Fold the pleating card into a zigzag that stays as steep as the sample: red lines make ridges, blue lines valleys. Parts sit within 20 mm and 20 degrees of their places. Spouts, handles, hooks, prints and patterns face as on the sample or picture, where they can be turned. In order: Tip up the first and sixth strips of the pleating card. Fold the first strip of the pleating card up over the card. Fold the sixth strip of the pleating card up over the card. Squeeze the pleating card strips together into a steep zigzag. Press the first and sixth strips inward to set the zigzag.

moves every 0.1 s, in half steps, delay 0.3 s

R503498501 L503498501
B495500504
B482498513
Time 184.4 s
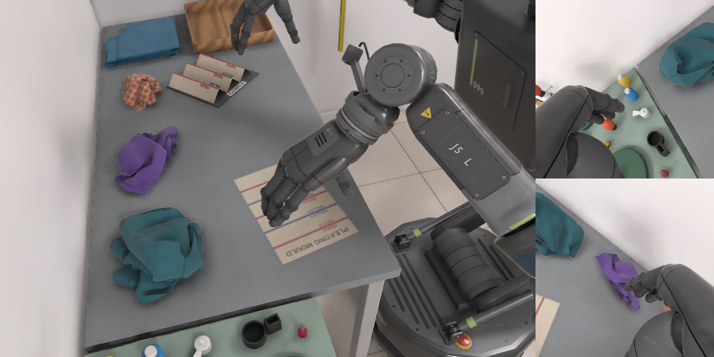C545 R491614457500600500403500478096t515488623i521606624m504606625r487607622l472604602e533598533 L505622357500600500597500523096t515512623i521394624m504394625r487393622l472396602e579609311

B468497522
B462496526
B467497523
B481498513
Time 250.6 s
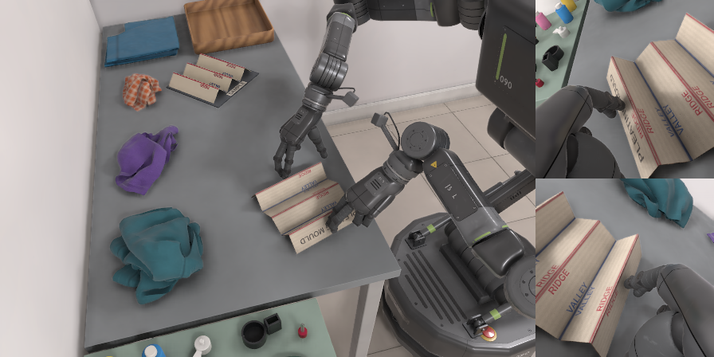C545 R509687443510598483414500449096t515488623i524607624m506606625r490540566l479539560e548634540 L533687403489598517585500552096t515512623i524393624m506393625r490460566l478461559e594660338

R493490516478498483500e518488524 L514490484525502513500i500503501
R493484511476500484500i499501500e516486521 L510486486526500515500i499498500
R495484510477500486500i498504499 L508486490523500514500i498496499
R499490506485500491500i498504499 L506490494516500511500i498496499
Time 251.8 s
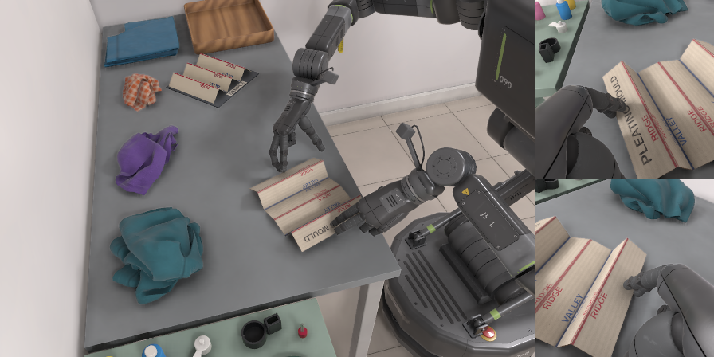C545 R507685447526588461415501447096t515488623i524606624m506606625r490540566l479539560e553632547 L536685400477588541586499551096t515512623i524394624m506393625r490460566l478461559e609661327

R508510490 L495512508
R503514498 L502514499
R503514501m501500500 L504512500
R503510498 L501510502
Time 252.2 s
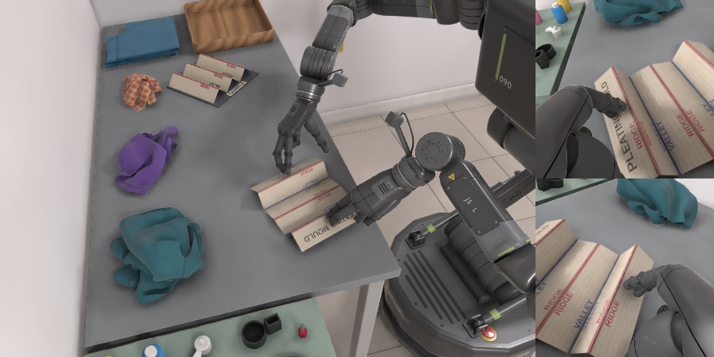C545 R510683443523591466415501447096t515488623i524606624m506606625r490540566l479539560e551632545 L533683405480591536586498551096t515512623i524394624m506393625r490460566l478461559e601661333

R506508491 L497508507
R509508487i501498501 L495506510
L496504509
R507504496502498499500
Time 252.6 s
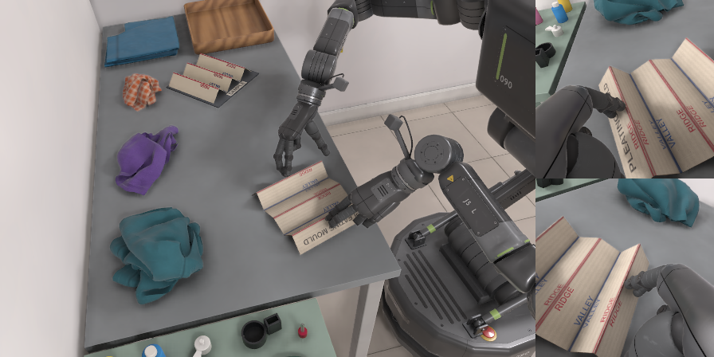C545 R510685442522591465415501448096t515488623i523607624m506606625r490540566l479539560e551633544 L533685404479591535586500552096t515512623i523393624m506393625r490460566l478461559e602662333

Ri501496501
Ri501496501 Li502502501
R507502496 L502500503502502499500
R509502492497498495500i502496502 L500500507506502501500i502503501
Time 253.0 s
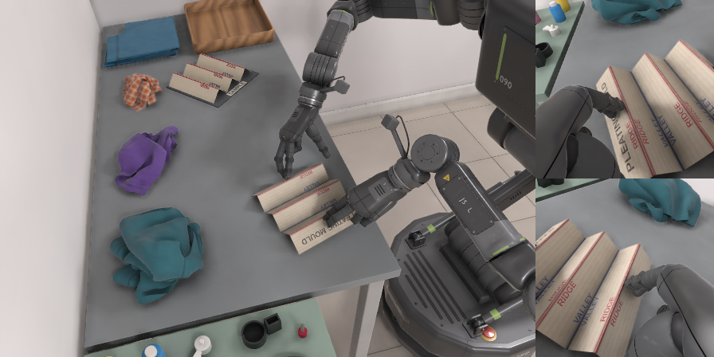C545 R510686441522591465415500448096t515488623i523608624m507606625r490540566l479539560e550634544 L532686406479591535586500552096t515512623i523393624m506393625r490460566l478461559e601663334

R511502488491498494500 L496500512510502505500e503502498
R511500484489500493500 L492500514511500507500
R511498484490500492500i501497501 L491500515511500507500
R513498483490498492500 L491498515510502505500
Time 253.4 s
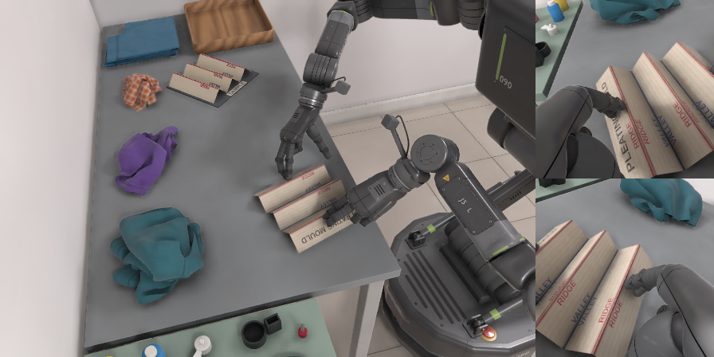C545 R511686441523591465415501448096t515488623i523606624m507606625r490540566l479539560e550634543 L532686406479591537586499551096t515512623i524394624m506393625r490460566l478461559e601663335

R511498484491498494500 L493498511510502505500
R510498489i501500500 L496498509
hold
R503498498500500500500i500501500 Li500499500
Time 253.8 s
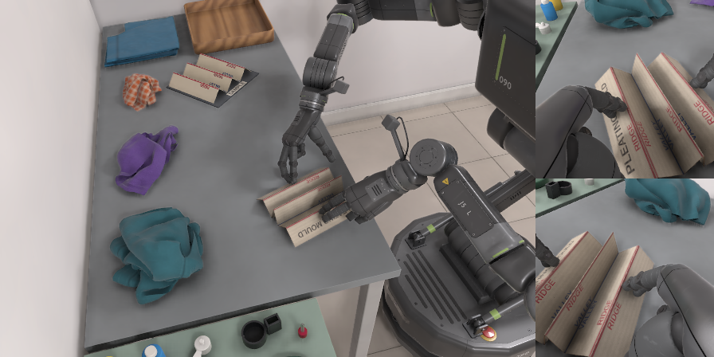C545 R513686437527586458415501447096t515488623i524604625m507606625r490540566l479539560e551636543 L530686410475586544586499551096t515512623i524395625m506393625r490460566l478461559e602664335

R502500499 L502500499500500500500
hold
Ri500501499
hold
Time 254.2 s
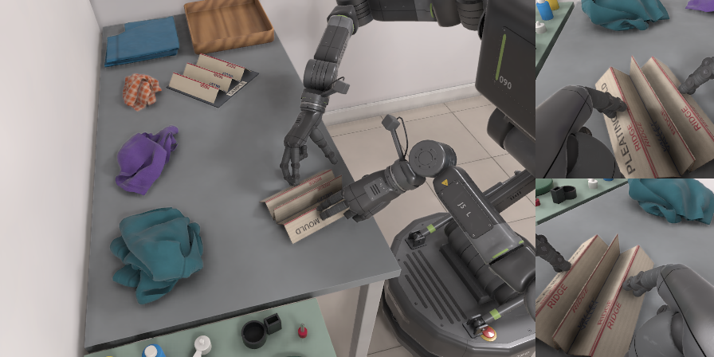C545 R514686436529585456415501447096t515488623i524605625m507606625r490540566l479539560e551636543 L529686411474585546586499551096t515512623i524395624m506393625r490460566l478461559e602665335

R506500494499500498500 L499500506503500501500
R510500486496500498500 L493500511504500502500
R512500481496498498500i501503499 L487500517504500502500
R509504477498498497500i502504499 L484504520504502502500
R502508477497498495500e488504484 L476508518506502501500
R492508476497498495500i501502499 L468510513506502498500
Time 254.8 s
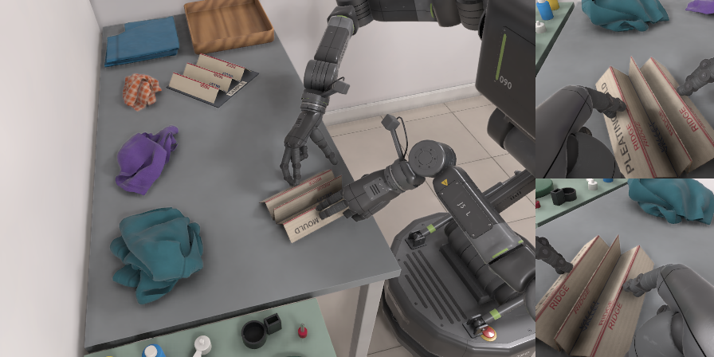C545 R514686435529584454415501448096t515488623i523603625m506606625r490540566l479539560e551637543 L528686412473584547586499552096t515512623i523394624m506393625r490460566l478461559e602666336

R483502480 L464504511
R479498485 L467498507i500501500
R482496490i500499500 L473496503
R487498494 L482496502i501501500e488490503
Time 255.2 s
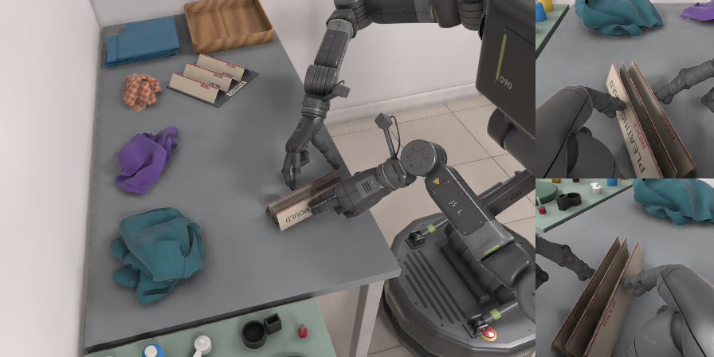C545 R513686430531582451415501447096t515488623i524608623m507606625r490540566l479539560e548638539 L522687416471582550586499552096t515512623i524394624m506393625r490460566l478461559e599667340

R492498495i501498501
L498498501i502497499
Ri502498501 Li502496499
Ri502497501 Li503495498
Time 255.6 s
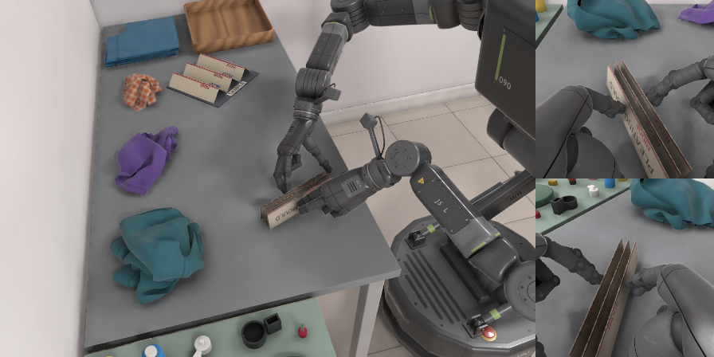C545 R509686429531582452415501447096t515488623i523607623m507606625r490540566l479539560e547638537 L517686416471582550586499551096t515512623i522398625m506393625r490460566l478461559e596666341

Ri502495501
Ri502494502 Li503497499
Ri502493502 L502498499
R504500502i502493502 L504498495
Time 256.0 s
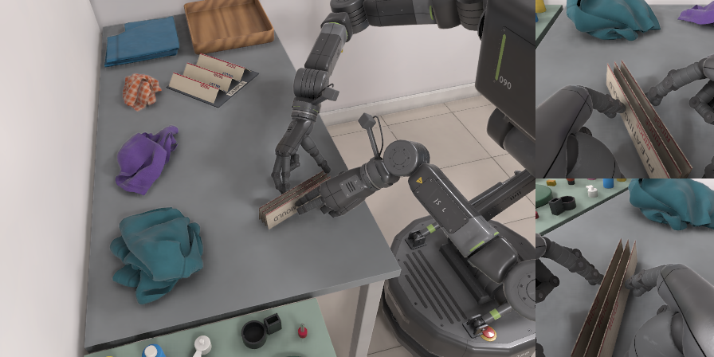C545 R509686429531582452415501448096t515488623i523607624m507606625r490540566l479539560e547638537 L517686416471582550586499551096t515512623i523395624m506393625r490460566l478461559e596666341

R500500507i502492502 L508498490i503500500
R495500515503498501500i501493502 L513498483
R489498521i500494502 L517498478496502498500
R484496527505500504500 L520498471493502497500i501501500
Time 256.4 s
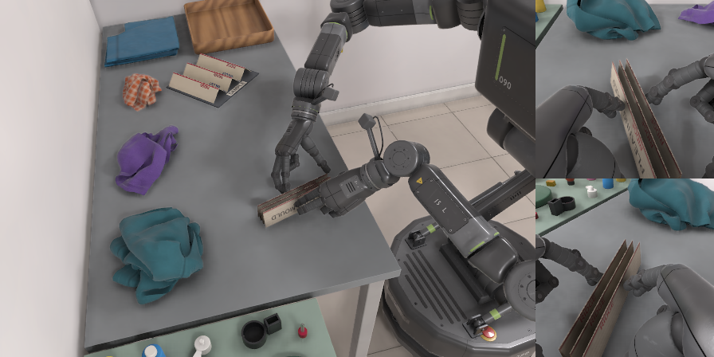C545 R509686430531582452415501447096t515488623i524602625m507606625r490540566l479539560e547638538 L517687416471582550586498551096t515512623i524393624m506393625r490460566l478461559e597666341

R481496533508500505500 L522498467492500495500
R479496534508500505500i499500500 L524496463493500497500i500501500
R479494537505500504500i499502499 L526494462495500496500e520484468
R479488537504500502500i500505499 L525490461496500498500i499501500e519480467
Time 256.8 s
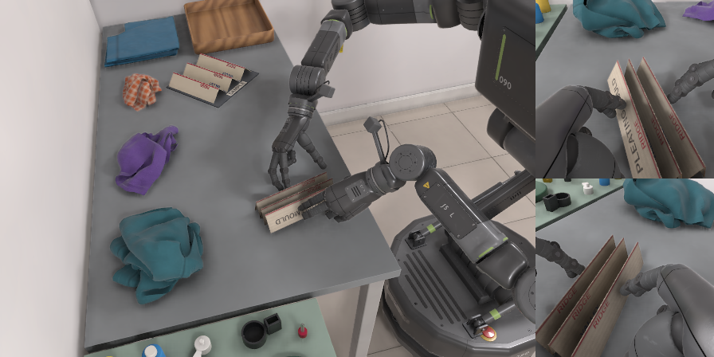C545 R506686435530584454415501447096t515488623i524595627m507606625r490540566l479539560e548636540 L520687410473584548586499551096t515512623i526393624m506393625r490460566l478461559e600664336

R479480534504500502500i500509498 L523482462496500498500
R481464533505500504500i500508498 L523466465496500498500i498500500
R481450531505500504500 L522448467496500498500
R483436530504500502500 L521436470496500498500
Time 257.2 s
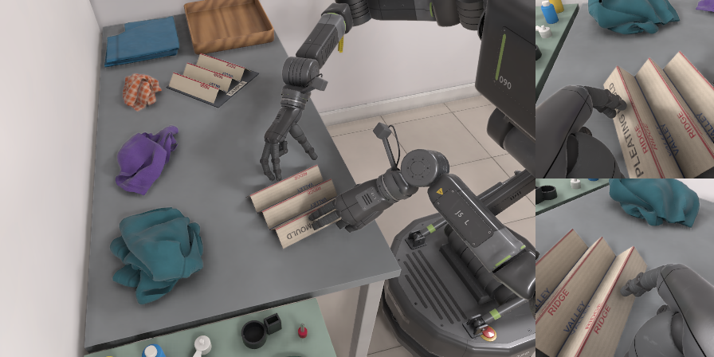C545 R501685443528586457415501447096t515488623i524599626m507606625r490540566l479539560e550634543 L525685403475586545586499551096t515512623i525394624m506393625r490460566l478461559e604661330

R485430528504500502500e502468511 L520430471496500498500
R487432525e501468509 L517434475496500498500
R488442519 L515444479
R494462513 L511462484
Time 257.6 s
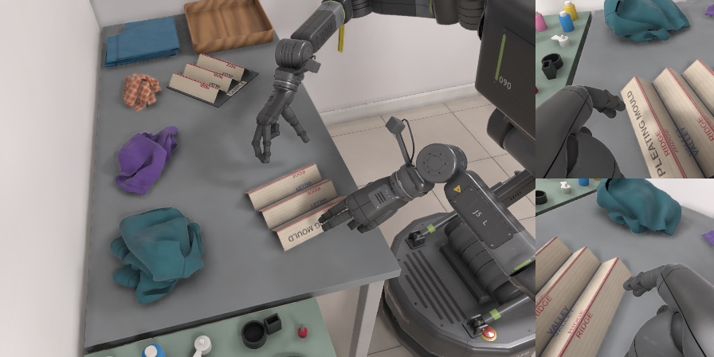C545 R497674449526588459415501447096t515488623i524605624m507606625r490540566l479539560e551628546 L530674396476587542586499551096t515512623i523394624m506393625r490460566l478461559e605655324

R496476509 L505474490
R499488503502500499500 L504488495
hold
hold
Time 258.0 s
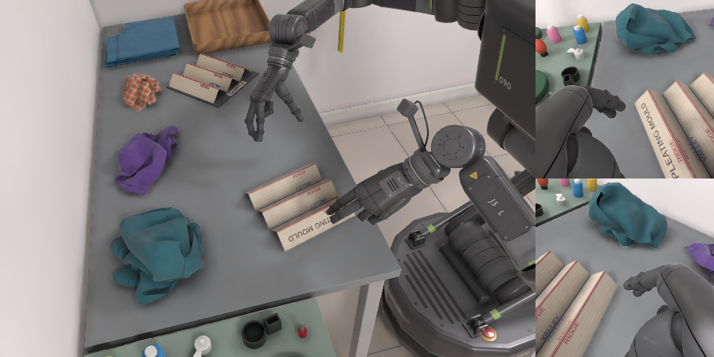C545 R495665453525588460415501447096t515488623i524605624m507606625r490540566l479539560e552625547 L532665392477588541586499551096t515512623i523394624m506393625r490460566l478461559e605650322

hold
hold
hold
hold
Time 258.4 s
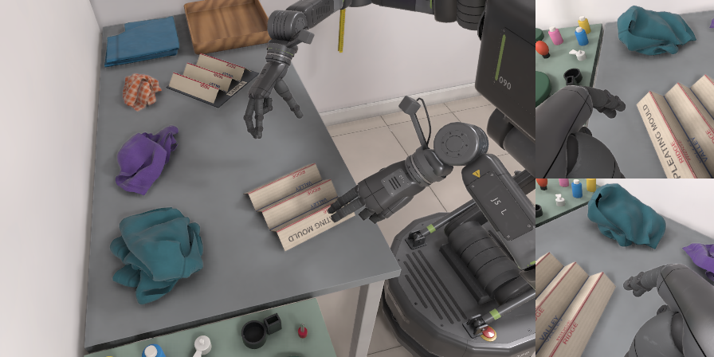C545 R494664454526588461415502447096t515488623i524605624m507606625r490540566l479539560e551625547 L532664391477588541586499551096t515512623i523394624m506393625r490460566l478461559e604650322

hold
hold
hold
hold
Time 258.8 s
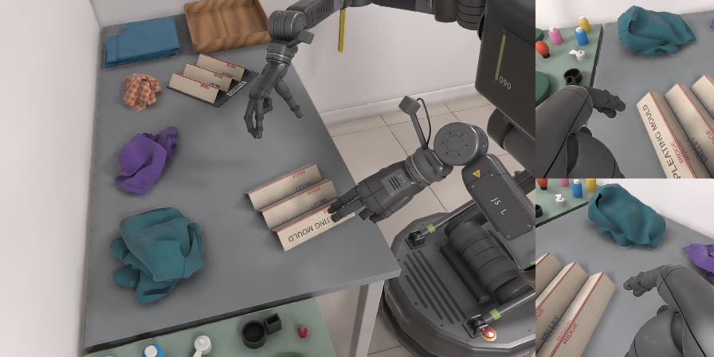C545 R494664454526588461415502447096t515488623i524605624m507606625r490540566l479539560e551625547 L532664391477588541586499551096t515512623i523394624m506393625r490460566l478461559e604650322

hold
hold
hold
hold
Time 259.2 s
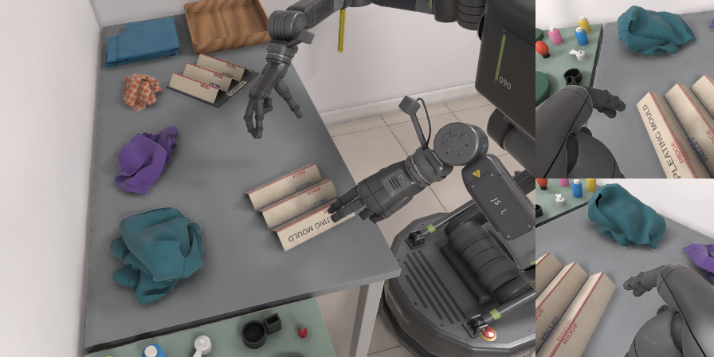C545 R494664454526588461415502447096t515488623i524605624m507606625r490540566l479539560e551625547 L532664391477588541586499551096t515512623i523394624m506393625r490460566l478461559e604650322

done
